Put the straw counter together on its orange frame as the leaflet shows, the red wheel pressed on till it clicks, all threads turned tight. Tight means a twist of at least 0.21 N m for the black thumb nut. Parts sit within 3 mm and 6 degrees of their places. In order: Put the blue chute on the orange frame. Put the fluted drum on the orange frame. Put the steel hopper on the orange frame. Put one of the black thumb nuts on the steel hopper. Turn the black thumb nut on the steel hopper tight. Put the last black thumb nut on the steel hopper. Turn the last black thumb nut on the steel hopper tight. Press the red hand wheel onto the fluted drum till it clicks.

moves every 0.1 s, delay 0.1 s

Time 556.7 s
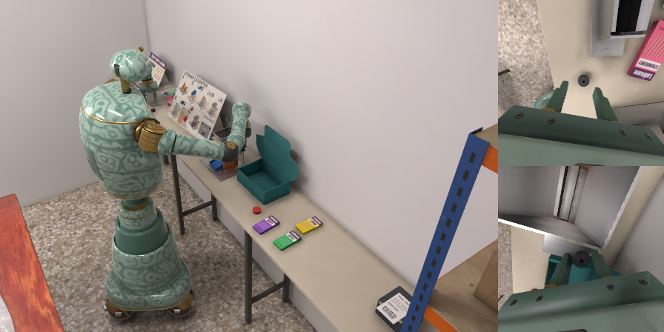C536 R492803704500600501537499593037e479760632 L349821855500600500595500530047e316767791

hold
hold
R500499500500500500477
R501499500500503500500
R501499500500522500500
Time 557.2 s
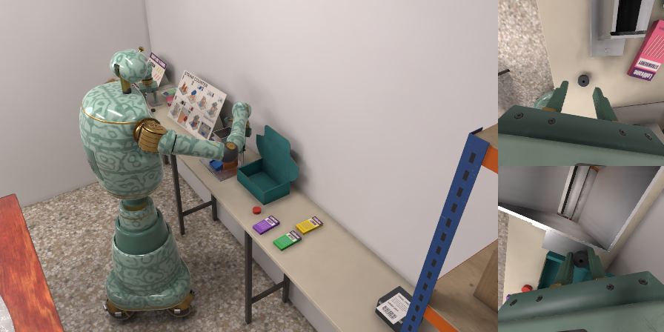C536 R492803704500600500533500594026e479760633 L349821855500600500595500530047e316767791

R501499500500542500500e502494499
R501499500500553500500
R500499500500555500500
R500499500500555500500
R500499500500554500500
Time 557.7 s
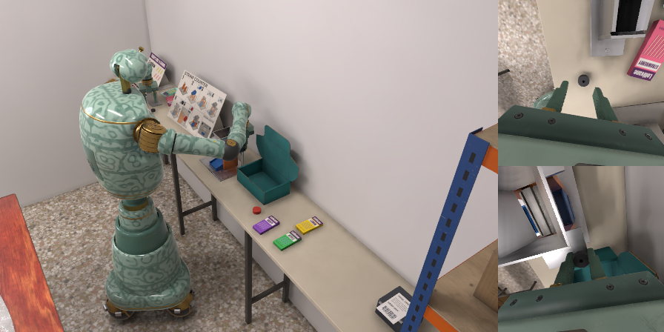C536 R492803704501600500590499543025e480757632 L349821855500600500595500530047e316767791

R500499500500554500500
R500499500501554500500
R500499500501555500500
R499499500501555500500e502493499
R499499500501555500500
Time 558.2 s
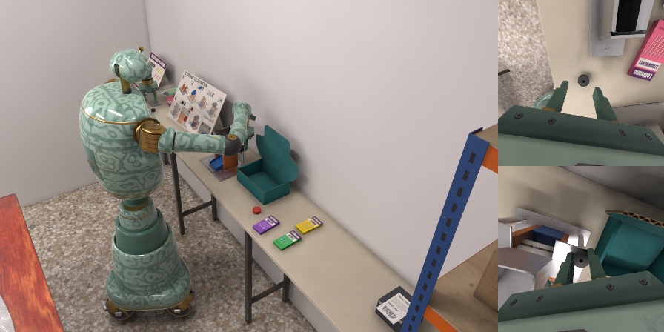C536 R492803704501600500586499449025e482750632 L349821855500600500595500530047e316767791

R499499501501555501500
R499499501501554500500
R499499501501554500500
R499498501501555500500
R499498501501551500500
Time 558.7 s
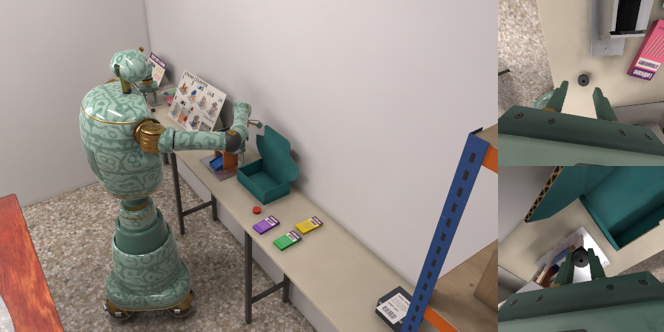C536 R492803704501600499506499400025e483746632 L349821855500600500595500530047e315767791

R499498502501533500500
hold
hold
hold
R499498502501500500512
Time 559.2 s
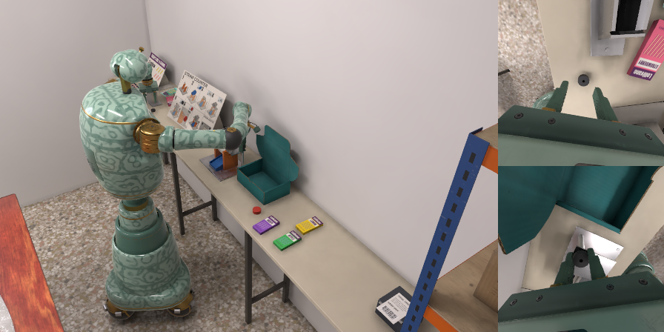C536 R492804704500600499467499406025e483743632 L349820855500600500595500530047e315767791

hold
hold
hold
R500500499500488499500
R500500499500467499500
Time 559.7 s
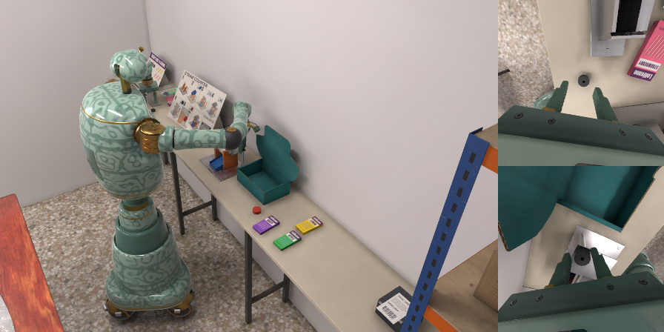C536 R492803704500600500468500405037e483743632 L349821855500600500595500530047e315767791

R500500499500452500500
R500500499500446500500
R499500499500446500500
R499500500500445499500
R500500500500446499500e497514501
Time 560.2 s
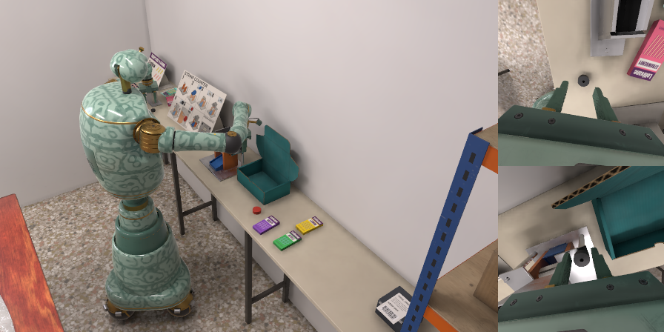C536 R492803704500600500553500415037e482747631 L349821855500600500595500530047e315767791

R500500500500446499500
R500500499499446500500
R500500499499446500500
R500500499500446500500
R499500500500445499500
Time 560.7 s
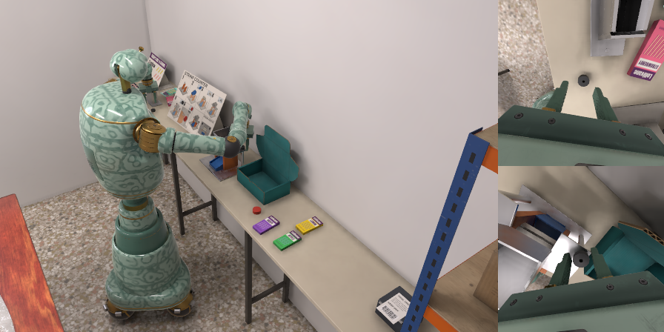C536 R492803704500600500600500496037e481753632 L349821855500600500595500530047e316767791

R499500500500446499500
R500499500500446499500
R500500499500446500500e496513502
R500500499500446500500
R499500499500458500500
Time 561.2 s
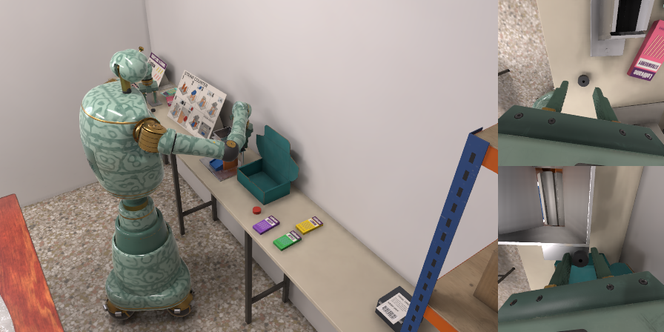C536 R492803704500600500559500581037e480758633 L349821855500600500595500530047e316767791

R499500500500478499500
hold
hold
hold
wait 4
R499500500500500500477
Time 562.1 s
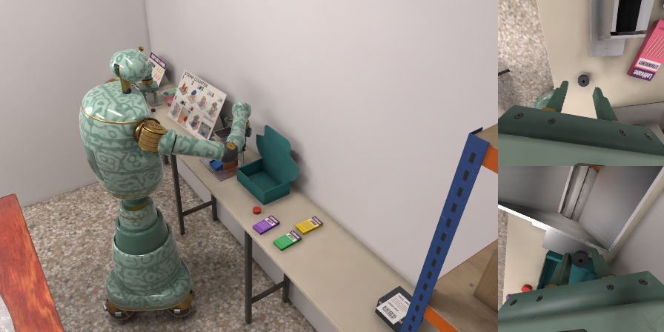C536 R492803704501600500533499594037e479760633 L349821855500600500595500530047e316767791

hold
hold
hold
R500500500500512500500
R500500500500533500500
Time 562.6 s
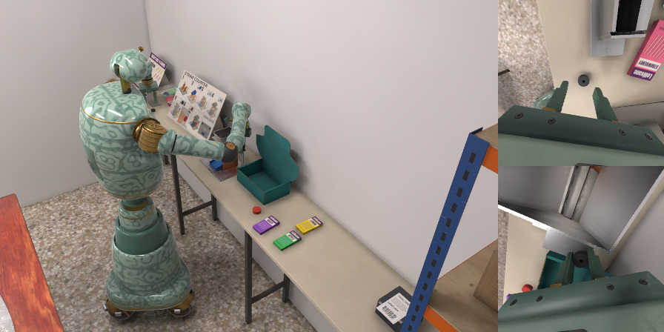C536 R492803704501600500533500594025e479760633 L349821855500600500595500530047e316767791

R500500500501548500500
R500499500501553501500
R500499500501554500500
R499499500501554500500e502494498
R499499500501555500500
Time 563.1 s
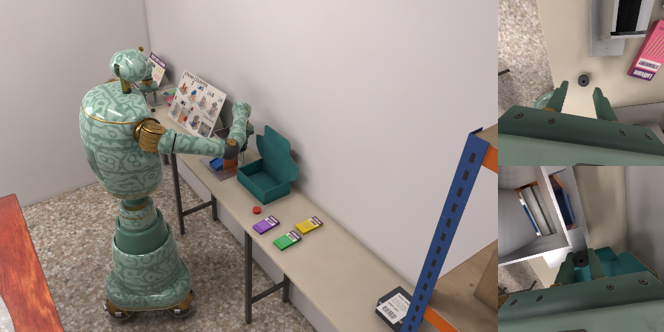C536 R492803704501600500590499544025e480755632 L349821855500600500595500530047e316767791

R499499500501555500500
R499499500501555500500
R499499500501554500500
R498499500501554500500
R498499501501555501500
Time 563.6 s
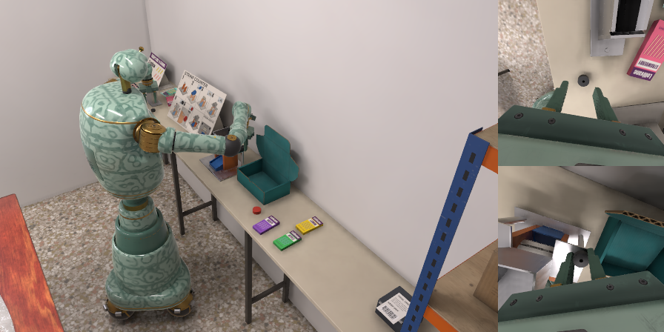C536 R492803704501600500586499449025e482751632 L349821855500600500595500530047e316767791

R498499501501555501500
R498499501501554500500
R498499501501554500500
R498499501502555500500
R498499502502543500500
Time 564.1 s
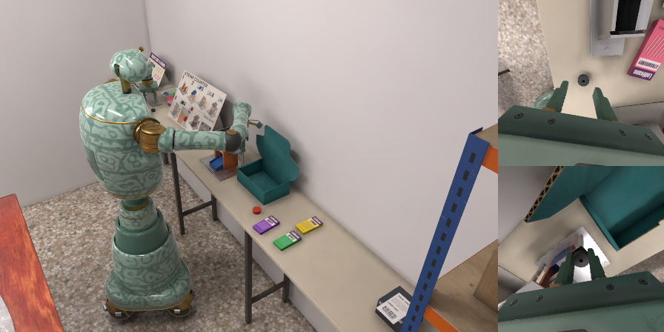C536 R492803704501600499506499400025e483745632 L349821855500600500595500530047e316767791

R498499502501522500500
hold
hold
L499500500
R498499502501499500512
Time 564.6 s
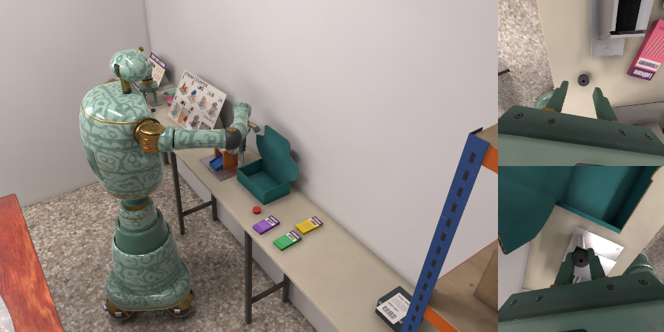C536 R492804704501600499467500406025e483742632 L349821855500600500595500530047e316767791

hold
hold
hold
R500499499501488500500
R500499499500468500500
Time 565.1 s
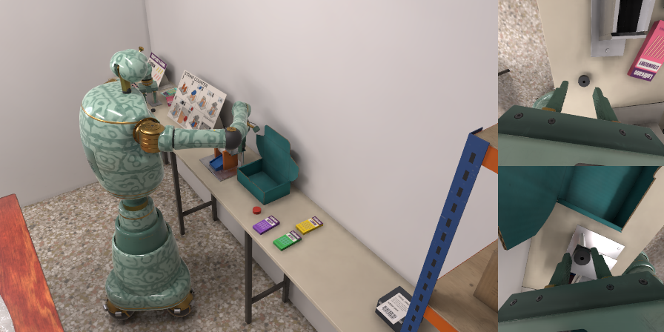C536 R492803704501600500469500405037e483742632 L349821855500600500595500530047e315767791

R500500499500452499500
R500500500500446499500
R500500499500446500500e498514500
R500500499499445500500
R500500499500445499500
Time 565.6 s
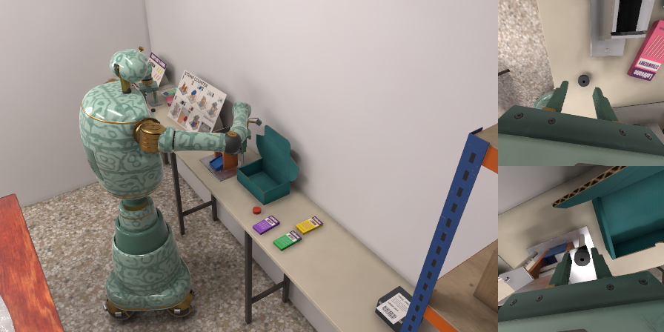C536 R492803704500600501552500415037e482747631 L349821855500600500595500530047e315767791

R499500500500446499500
R499500499500446500500
R500500500499446500500
R500500500500446499500
R500499500500446499500e497513501
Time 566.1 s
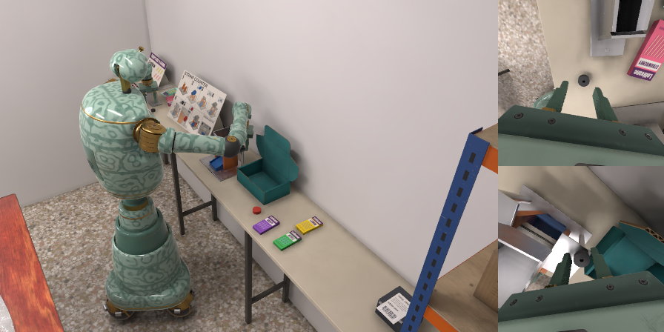C536 R492803704500600500600500496037e481752632 L349821855500600500595500530047e315767791

R500500499500446499500
R499500499500445500500
R499500500500445500500
R500500500500446499500
R500500499500458499500
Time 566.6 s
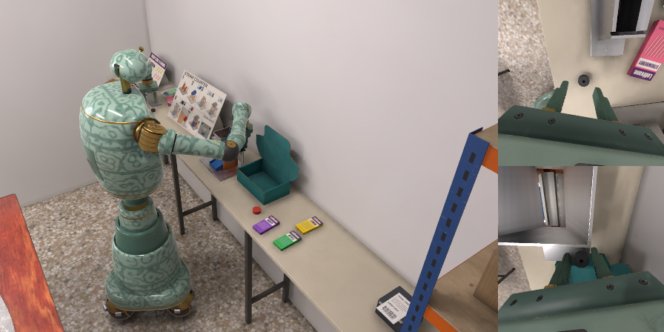C536 R492803704500600501558500581037e480758632 L349821855500600500595500530047e315767791

R500500499500478500500
hold
hold
hold
R499500500500500499477
hold
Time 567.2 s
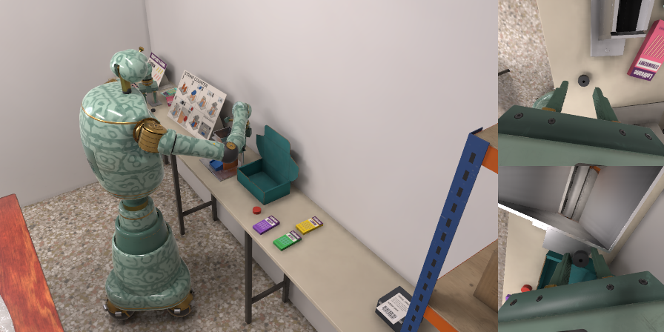C536 R492803704500600501533499595037e479760633 L349821855500600500595500530047e315767791

hold
hold
R500500500500512500500
R500500500500533501500
R500500500500548500500e502493499
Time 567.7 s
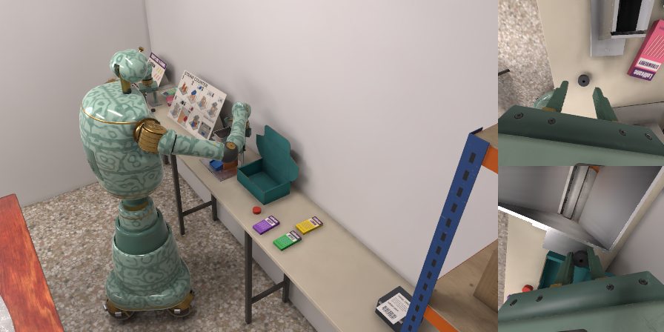C536 R492803704501600500538499593025e479760633 L349821855500600500595500530047e315767791

R500500500500554500500
R499499500501555501500
R499499500501555501500
R499499500501554501500
R499499500501554501500
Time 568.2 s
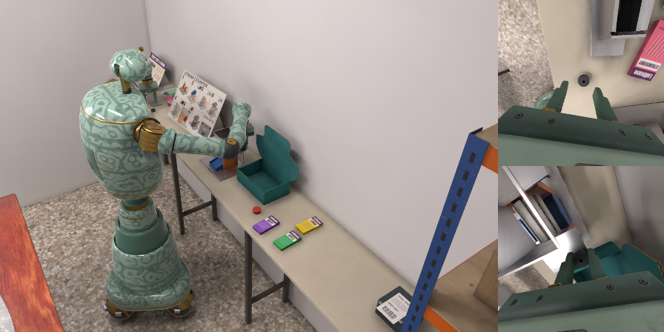C536 R492803704501600500597499525025e481755632 L349821855500600500595500530047e315767791

R499499500501555501500
R499499500501555501500
R498499501501554501500e502493499
R498499501501555500500
R498499501501555500500
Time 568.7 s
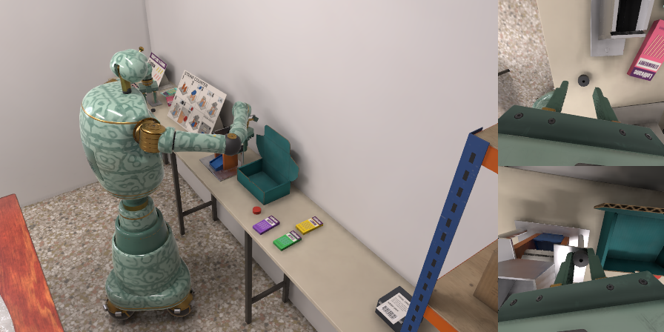C536 R492803704501600500575499434025e482749632 L349821855500600500595500530047e315767791

R498499501501555500500
R498499501501555500500
R498499501501554500500
R498499502501542500500
R498499502501522500500
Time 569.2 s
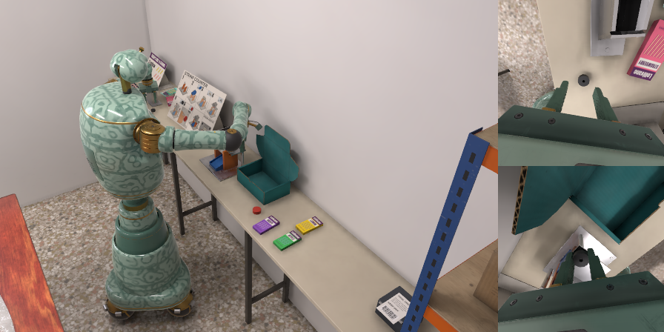C536 R492803704501600499486499401025e483744632 L349821855500600500595500530047e315767791

hold
hold
R498499502501499500512
hold
hold
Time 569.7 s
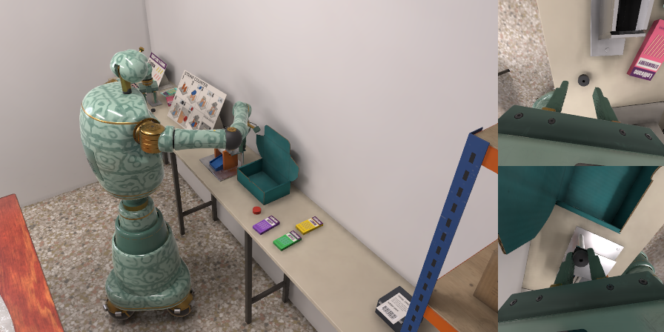C536 R492803704500600499467499406027e483742632 L349821855500600500595500530047e315767791

hold
R501499499501497500500
R500499499501478500500
R500500499500458499500
R500500500500448499500
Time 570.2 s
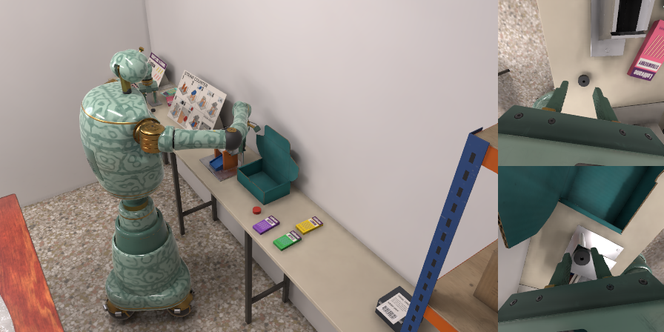C536 R492803704500600501479501402037e483743631 L349821855500600500595500530047e315767791

R499500500500446499500
R500500499499446499500e498513501
R500500499499445499500
R500500500500446500500
R500500500500446500500
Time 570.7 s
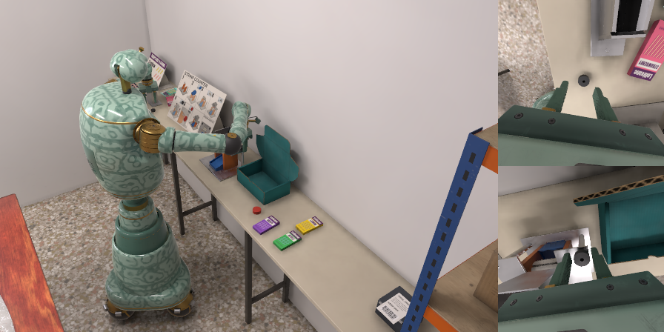C536 R492803704501600500568500427037e482749631 L349821855500600500595500530047e315767791

R499500499500446500500
R499499499500445499500
R500500499500446499500
R500500500500446499500e496512503
R500500500499446500500
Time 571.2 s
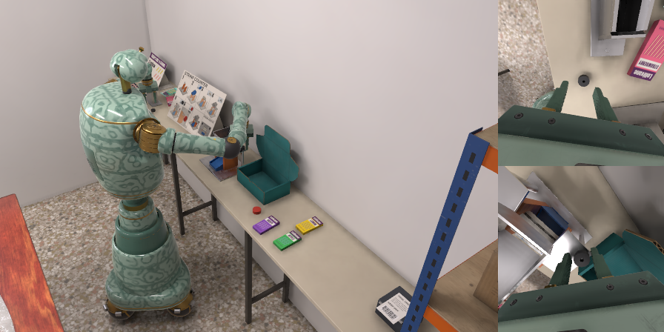C536 R492803704501600501599499516037e481754631 L349821855500600500595500530047e315767791

R499500499499445499500
R500500499500445499500
R500500499500449500500
R500500500500468500500
R499500500500488500500
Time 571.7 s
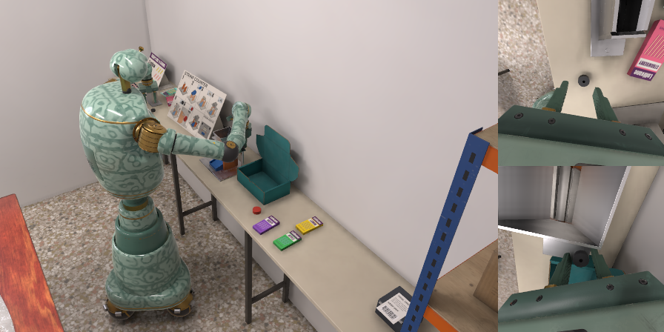C536 R492803704500600500542500591037e479759633 L349821855500600500595500530047e315767791

hold
hold
R500500500500500500477
hold
hold
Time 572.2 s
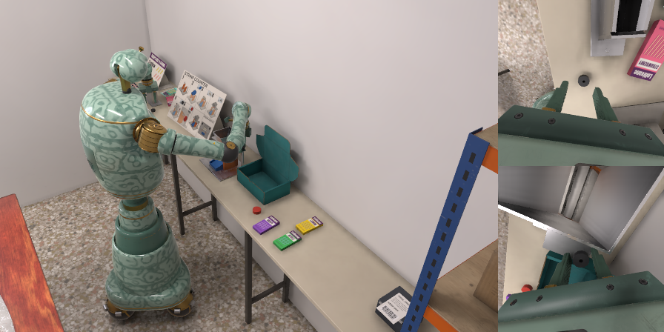C536 R492803704500600500532500595026e479760633 L349821855500600500595500530047e315767791

hold
R500500500500504500500e499503500
R500500500500522500500e501500499
R500500500500542500500
R500499500500553500500
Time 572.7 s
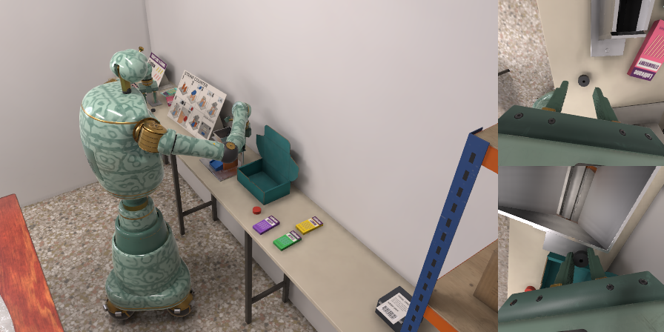C536 R492803704500600500543500590025e479760633 L349821855500600500595500530047e315767791

R500499500500555500500
R500499500501555500500
R499499500501555500500
R499499500501555500500
R499499500501554500500
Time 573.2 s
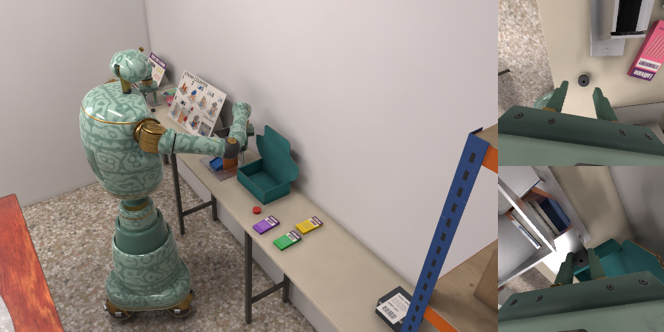C536 R492803704501600500599499515025e481754632 L349821855500600500595500530047e315767791

R499499500501554501500e501493499
R498499500501555501500
R498499500501555501500
R498499501501554501500
R498499501501554500500
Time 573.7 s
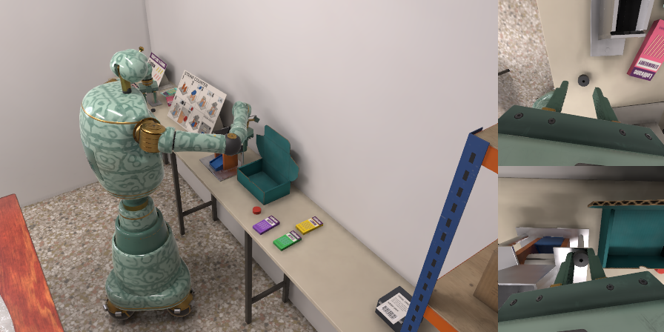C536 R492803704501600499567499426025e482749632 L349821855500600500595500530047e316767791

R498499501501554500500
R498499501502555500500
R498499501502551500500
R498499502501533500500
hold
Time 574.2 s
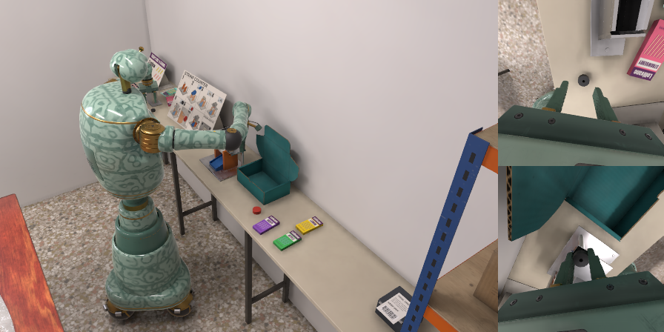C536 R492803704501600499478499402025e483743632 L349821855500600500595500530047e315767791

hold
hold
R498499502501500500512
hold
hold
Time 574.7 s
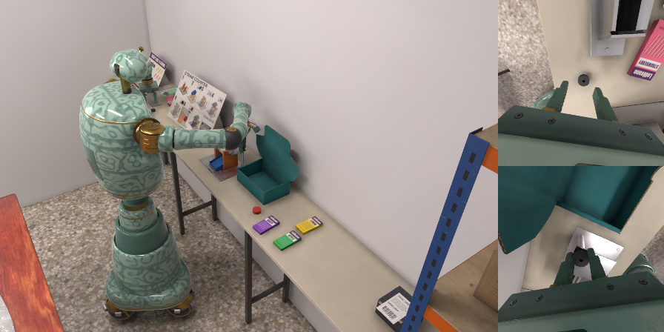C536 R492803704501600499467500406037e483742632 L349821855500600500595500530047e315767791

hold
R500500499501488500500
R500499499500467500500
R499499499500451500500
R499500500500446500500
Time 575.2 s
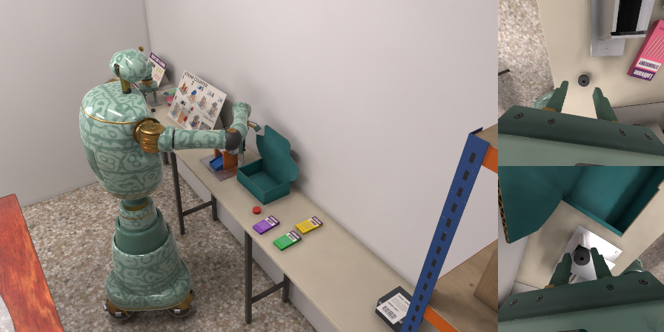C536 R492803704501600500487500401037e483743632 L349821855500600500595500530047e315767791

R500501499500446499500e498515499
R500500500500446499500
R500500499500445499500
R500499500499445500500
R500500499499446500500
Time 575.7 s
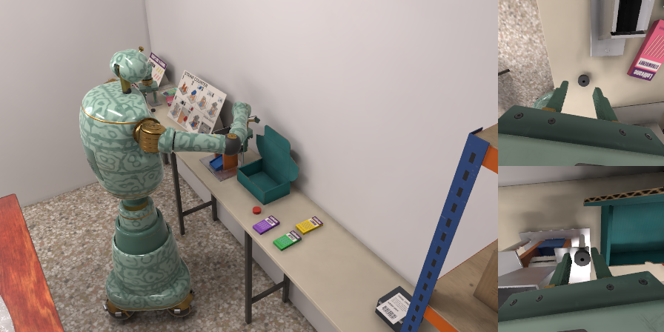C536 R492803704501600501575500434037e482750631 L349821855500600500595500530047e315767791

R500500500500446499500
R499500499500446499500
R499499499500446500500
R500500500500445500500e497513502
R500500500500445499500
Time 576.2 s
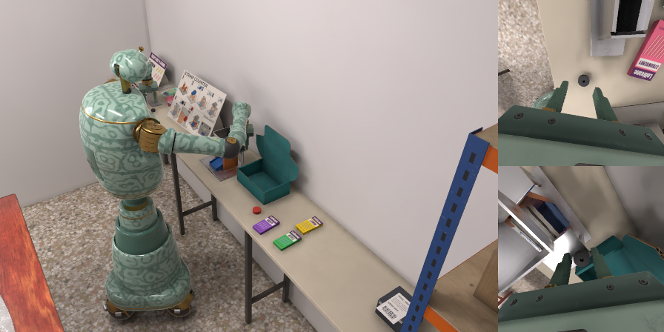C536 R492803704500600500597500525037e481754632 L349821855500600500595500530047e315767791

R500501499500446499500
R500500499500446499500
R499500499500458500500
R500500500500479500500
R500500500500494500500
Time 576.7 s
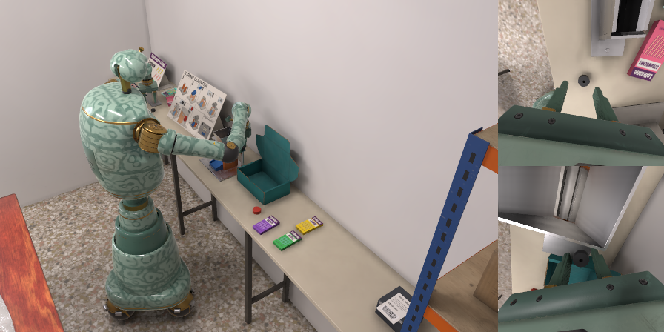C536 R492803704500600501538499593037e479760633 L349821855500600500595500530047e315767791

hold
hold
R500500499500500500477
hold
R500500500
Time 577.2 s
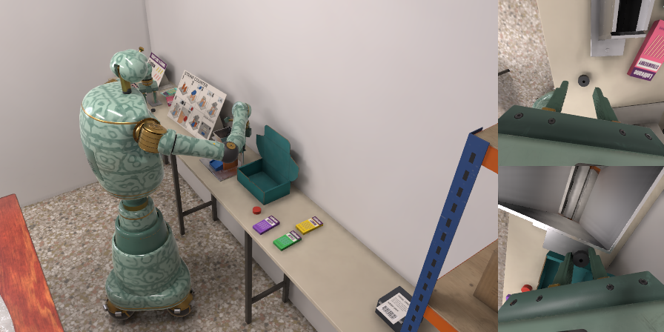C536 R492803704500600500532500595026e479760633 L349821855500600500595500530047e315767791

R500500500
R500500500500512500500
R500500500500533500500e501497499
R500500500500548500500
R500500500500553500500
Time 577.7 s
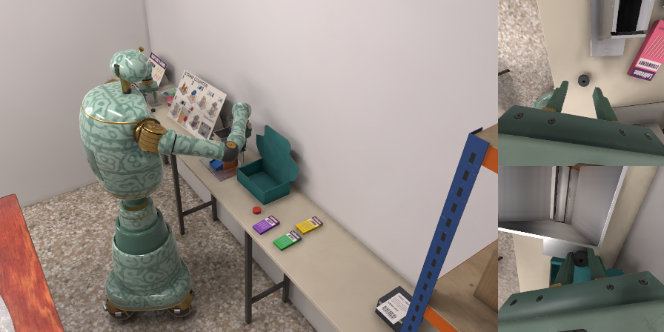C536 R492803704500600500559499581025e479759633 L349821855500600500595500530047e315767791

R500500500500555500500
R500499500500555500500
R499499500500554500500
R499499500500554500500
R499499500500555500500
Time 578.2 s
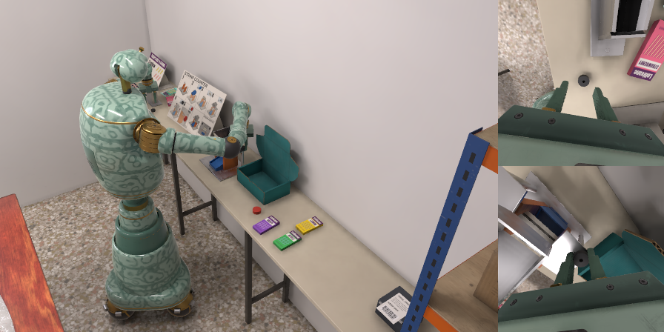C536 R492803704501600500600499496025e481753632 L349821855500600500595500530047e315767791

R499499500501555500500e501493499
R498499500501555501500
R498499500501554501500
R498499501501555501500
R498499501501554501500
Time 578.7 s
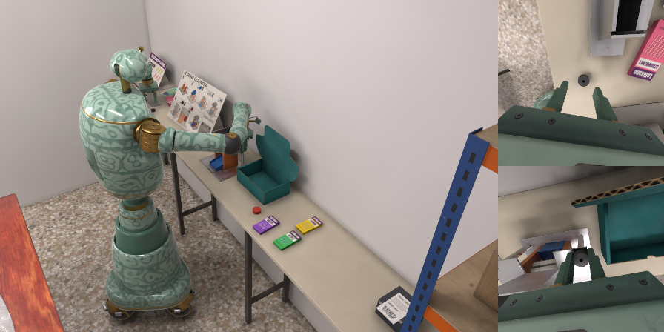C536 R492803704501600500552499415025e482748632 L349821855500600500595500530047e316767791

R498499501501554501500
R498499501501554500500
R498499502501543500500
R498499502501522500500
hold
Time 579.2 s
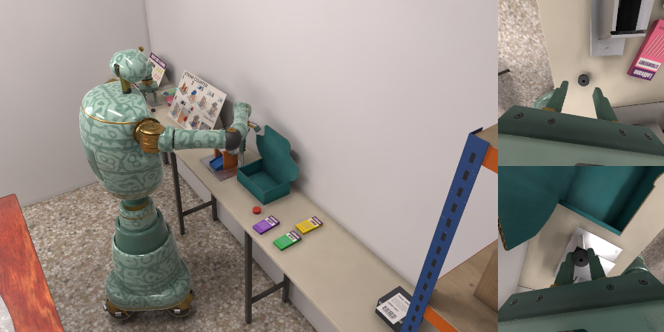C536 R492803704501600499469499405025e483743632 L349821855500600500595500530047e316767791

hold
R498499502501500500512
hold
R499499501
hold
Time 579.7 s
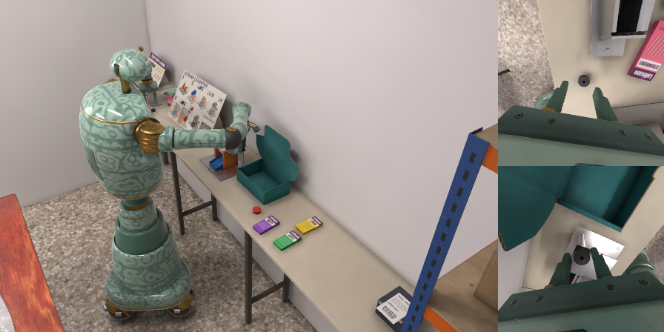C536 R492803705501600500467500406037e483742632 L349821855500600500595500530047e315767791

R500499499501496500500
R500500499500478500500
R500500500500458500500
R500500500500447499500
R500500499500446499500
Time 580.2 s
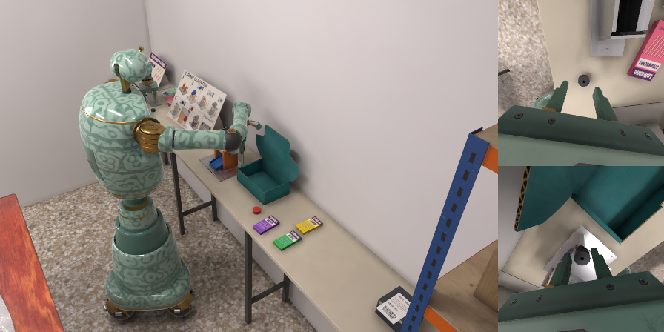C536 R492803705500600500506500400037e483744632 L349821855500600500595500530047e315767791

R500499499500446499500
R499500499500446500500e498513501
R499500500499445500500
R500500500499445499500
R500500500500446499500
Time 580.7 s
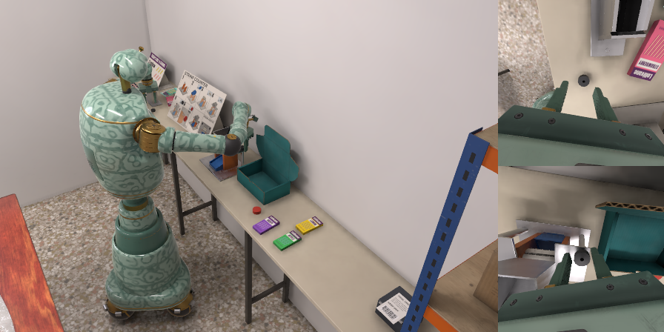C536 R492803704500600500587500450037e482750631 L349821855500600500595500530047e315767791

R499500499500446500500
R499500499500446500500
R500500499500446500500e497513502
R500500500500446499500
R500500500500446499500
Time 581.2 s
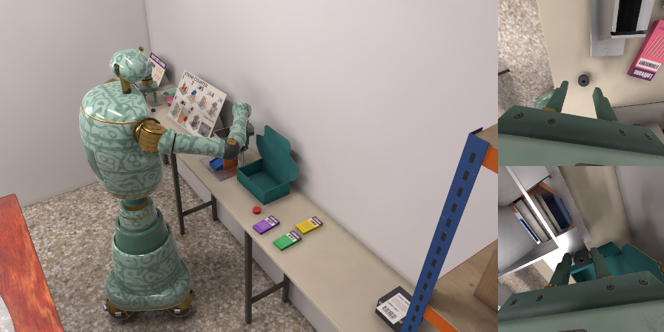C536 R492803704500600500590500544037e480755632 L349821855500600500595500530047e315767791

R500500499500445499500
R500500499500449500500
R500500499500468500500
R499500500500488500500
hold
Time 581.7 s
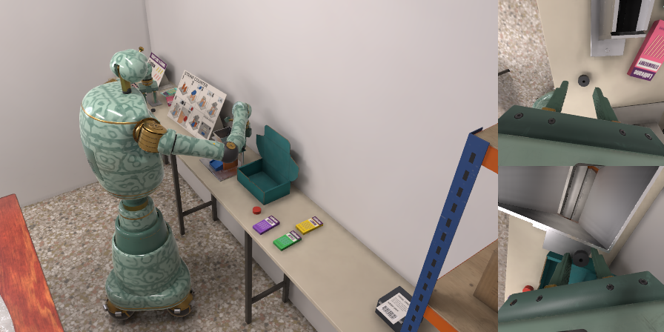C536 R492803704500600500533500594037e479760633 L349821855500600500595500530047e315767791

hold
R500500500500500500477
hold
hold
hold
